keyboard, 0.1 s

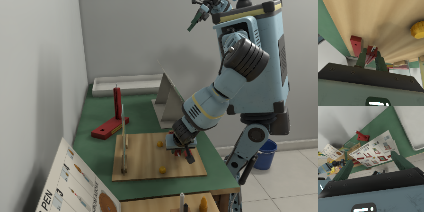R 186 187 1683, -63 68 -38, -7 43 90, 110. L 68 597 985, -8 77 64, -99 0 -12, 26. Base. Camera 652, 0 38 93, 100 1 0

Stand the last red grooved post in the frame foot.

L> a7 r20 w5 k2 e1 x26
